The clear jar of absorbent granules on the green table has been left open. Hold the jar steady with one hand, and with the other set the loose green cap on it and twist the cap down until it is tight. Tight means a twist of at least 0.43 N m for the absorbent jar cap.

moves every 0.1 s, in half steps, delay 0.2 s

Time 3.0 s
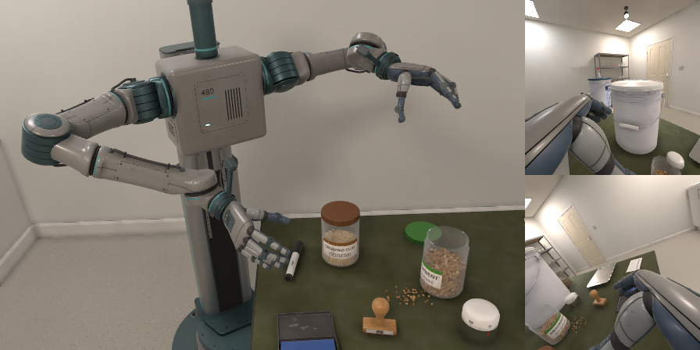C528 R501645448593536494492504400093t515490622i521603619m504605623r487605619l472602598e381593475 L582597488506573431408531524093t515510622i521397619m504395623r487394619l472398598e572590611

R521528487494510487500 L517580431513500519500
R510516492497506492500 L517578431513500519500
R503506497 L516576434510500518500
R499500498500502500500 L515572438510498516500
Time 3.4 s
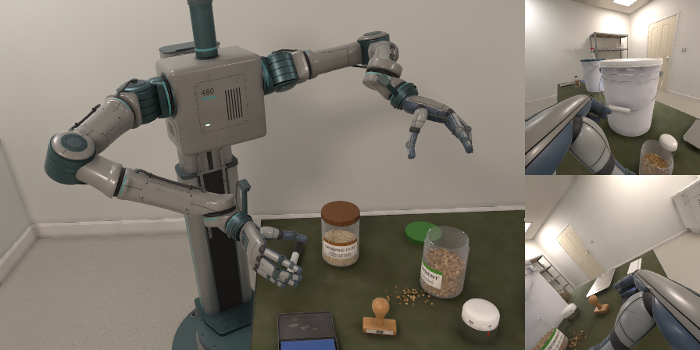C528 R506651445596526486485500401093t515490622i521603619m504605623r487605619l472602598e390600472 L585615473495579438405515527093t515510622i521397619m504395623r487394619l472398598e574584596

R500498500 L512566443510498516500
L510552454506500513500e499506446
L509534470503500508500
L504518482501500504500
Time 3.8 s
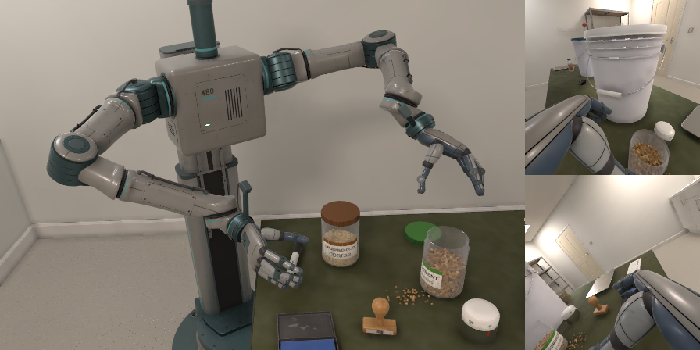C528 R506651444595526485484500401093t515490622i521603619m504605623r487605619l472602598e391600472 L587629461486582444404502527093t515510622i521397619m504395623r487394619l472398598e575583582

L500506494501500502500
hold
hold
hold
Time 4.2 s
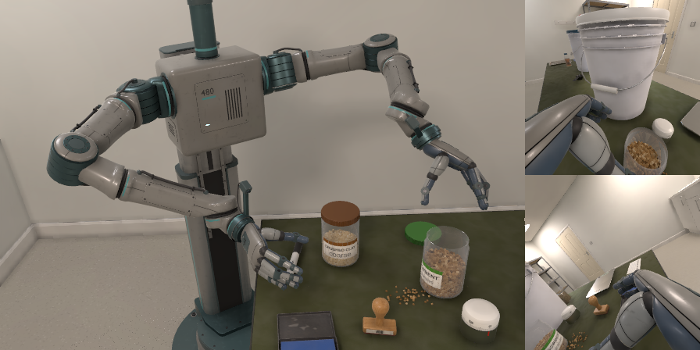C528 R506651444595526485484500401093t515490622i521603619m504605623r487605619l472602598e391600472 L588632459485582445404500527093t515510622i521397619m504395623r487394619l472398598e574584579

L497508491
L490518482
L482532470
L479542463
L481546462
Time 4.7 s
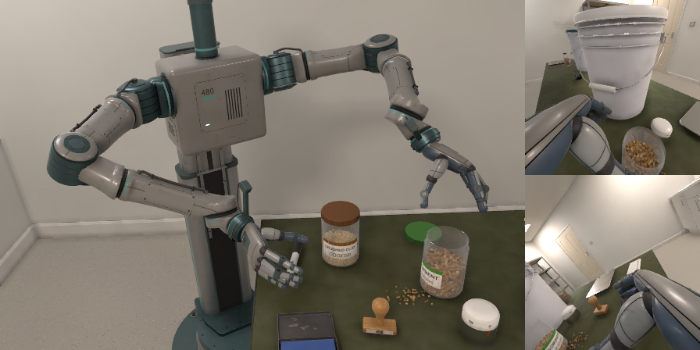C528 R506651445595526485484500401093t515490622i521603619m504605623r487605619l472602598e391600472 L586634456485582444404500527093t515510622i521397619m504395623r487394619l472398598e574584575

L487546467
L490544472
L493538473t500495500i500504501m500505500r500505500l500503502
L494528481
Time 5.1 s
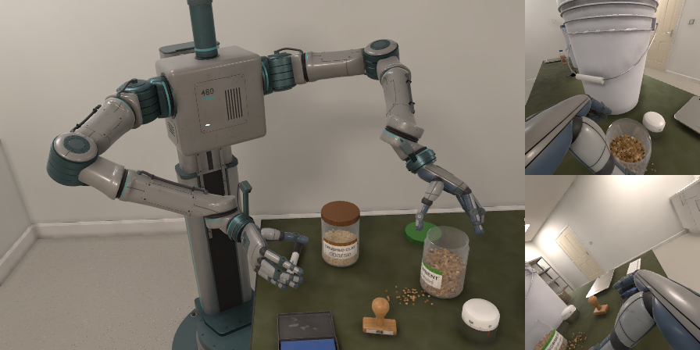C528 R506651444595526485484500401093t515490622i521603619m504605623r487605619l472602598e391600472 L583644448484582445404500527093t515510622i521397619m504395623r487394619l472398598e572587566

L496520487t500495500m500505500r500505500l500503502
L498510494t500495500m500505500r500504500l500503502
L499504498t500495500m500505500r500505500l500504502
Lt500501500i500503501m500505500r500504500
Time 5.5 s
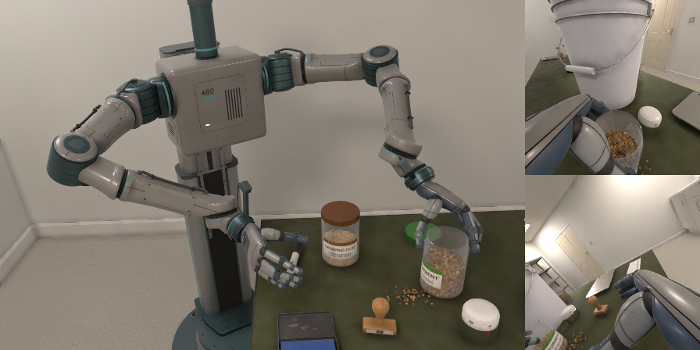C528 R506651444595526485484500401093t515490622i521603619m504605623r487605619l472602598e391600472 L582650445484582445404500527089t515505622i521401620m504400623r488400620l472402600e571588562

Li500515503m500505500r500504500l500504502
Li500497499m500505500r500504500l500504502
Li500492498m500505500r500504500l500504502
Lm500505500r500504500l500504502
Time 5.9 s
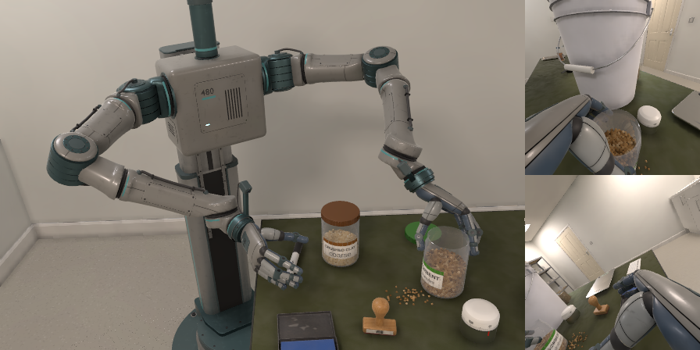C528 R506651445595526485484500401093t515490622i521603619m504605623r487605619l472602598e391600472 L582650444485582444404500527083t515505622i521407622m504407623r488405620l472406603e571588562

Lt500494501i500517503m500501500r500509500l500507502
Lt500480501i499527504m500505500
Lt501468500i499530502m500508500
Lt501463498i499520500m500510499
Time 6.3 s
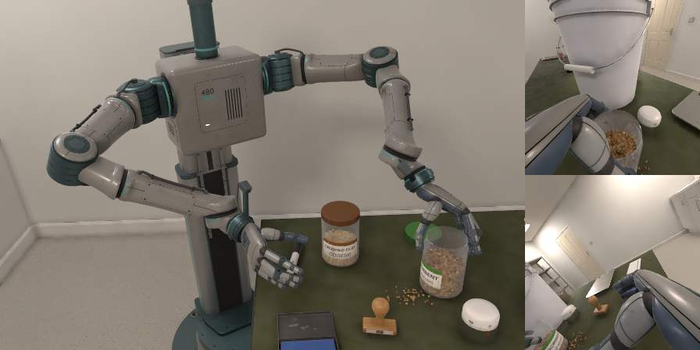C528 R506651444595526485484500401093t515490622i521603619m504605623r487605619l472602598e391600472 L582650444484582445404500527082t515505622i521407622m504409623r488413620l472413605e571588562

Lt501463498i500518500r500502500
Lt501463498r500504500l500501500
L500496500
L497490499
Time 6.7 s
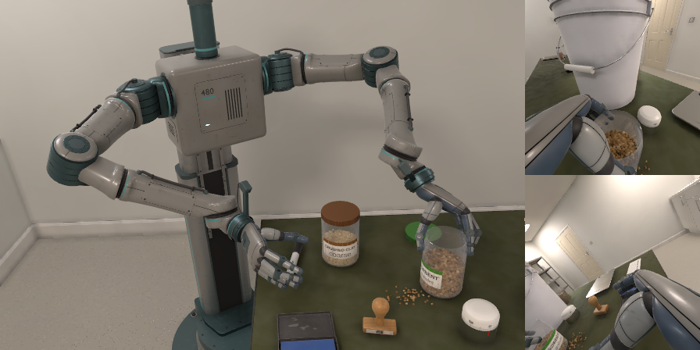C528 R506651444595526485484500401093t515490622i521603619m504605623r487605619l472602598e391600472 L582650445484582445404500527077t516503623i521411622m504411623r488415620l472416605e571588562

L484480497500504500500
L467470496500508500500
L446462497499512498500e501492502
L427462495500514500500
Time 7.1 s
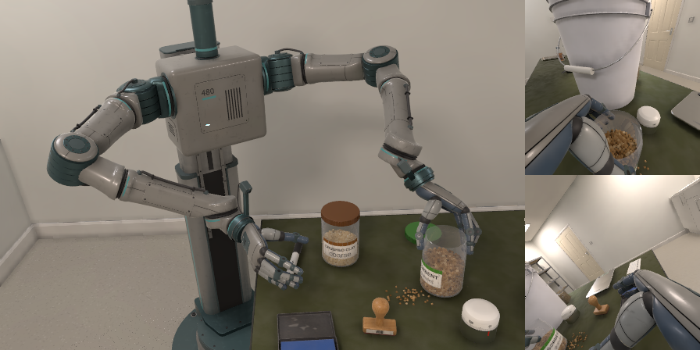C528 R506651444595526485484500401093t515490622i521603619m504605623r487605619l472602598e391600472 L579648444483582445404500529077t515503623i521411622m504411623r487416620l472417605e571587562

L413470493500518500500
L406478491500520500500
L404494490500522500500
L402508491500522500500
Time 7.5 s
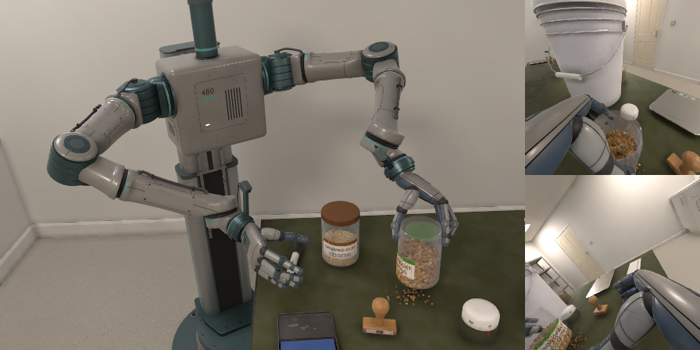C528 R506651444595526485484500401093t515490622i521603619m504605623r487605619l472602598e391600472 L563641443478582447408500540077t515503623i521411622m504411623r487416620l472417605e570584561

L409520493500520500500
L418526494501518502500
L437530494501514502500e490516476
L456530496500508500500e495522485
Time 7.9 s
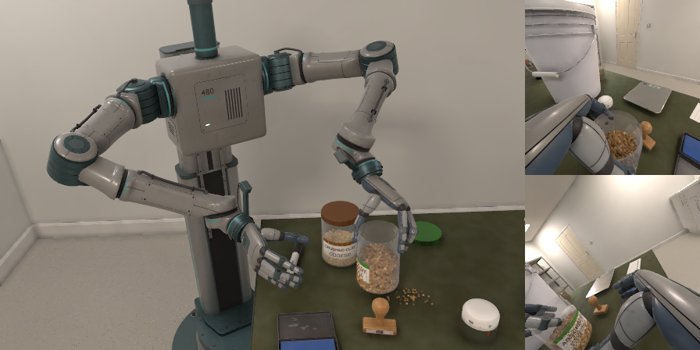C528 R506651444595526485484500401093t515490622i521603619m504605623r487605619l472602598e391600472 L542643441470582451415501553077t515503623i521411622m504411623r487416620l472417605e567584555

L476524498498504501500e497516491
L492518501498502501500t502469499i499516501m500508500
L500510500t501486501i500507501m500504500r500502500
L501506502t499500500i500499500m500499500r500499500
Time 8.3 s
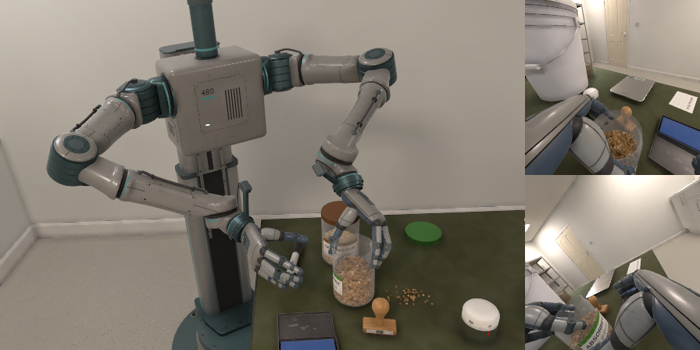C528 R506651444595526485484500401093t515490622i521603619m504605623r487605619l472602598e391600472 L534650440467582453418500558077t515503623i521411622m504411623r487416620l472417605e566588552

Lt499502500i500498500m500497500r500497500l500497500
Li500497499m500495500r500495500l501496499
Lt498502500i500486496m500488500r500482500l501488496
L500502500t498503499i500485495m500487500r500482500l501487495
